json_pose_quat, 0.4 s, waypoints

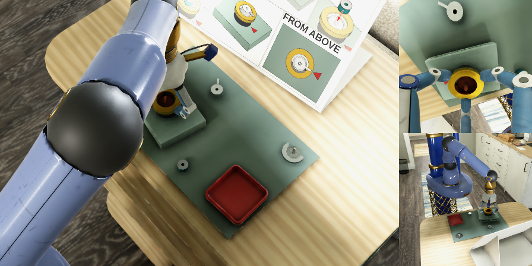R 558 -29 52, 0 -1 -100, -97 -24 0, 51, tips 0 -34 140, 30 17 137, -27 17 136. Base. Camera 84 -344 933, 44 22 -87, 45 -89 0
{"arm": {"position": [0.558, -0.029, 0.052], "rotation": [0.002, 0.787, -0.617, 0.001], "gripper": 0.051, "thumb": [0.000, -0.034, 0.140], "index": [0.030, 0.017, 0.137], "middle": [-0.027, 0.017, 0.136]}, "base": [0.000, 0.000, 0.000]}

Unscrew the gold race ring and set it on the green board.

{"arm": {"gripper": 0.036, "thumb": [0.000, -0.020, 0.134], "index": [0.016, 0.005, 0.131], "middle": [-0.015, 0.010, 0.132]}}
